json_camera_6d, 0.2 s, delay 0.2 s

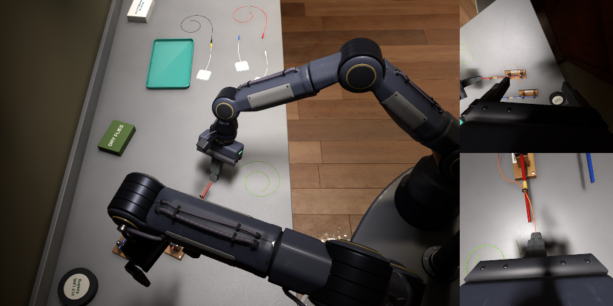R -41 63 1149, -17 81 56, -87 -39 30, 0. L -124 193 809, 5 54 84, -57 71 -42, 110. Camera 1011, -5 -54 -84
{"right": {"position": [-0.041, 0.063, 1.149], "rotation": [-0.462, 0.441, -0.770, -0.871, -0.389, 0.300], "gripper": 0.000}, "left": {"position": [-0.124, 0.193, 0.809], "rotation": [0.822, 0.455, -0.341, -0.567, 0.706, -0.424], "gripper": 0.110}}

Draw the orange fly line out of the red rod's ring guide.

{"right": {"position": [-0.034, 0.004, 1.139], "rotation": [-0.505, 0.420, -0.754, -0.841, -0.435, 0.321], "gripper": 0.000}, "left": {"position": [-0.101, 0.164, 0.861], "rotation": [0.643, 0.628, -0.438, -0.765, 0.559, -0.320], "gripper": 0.070}}
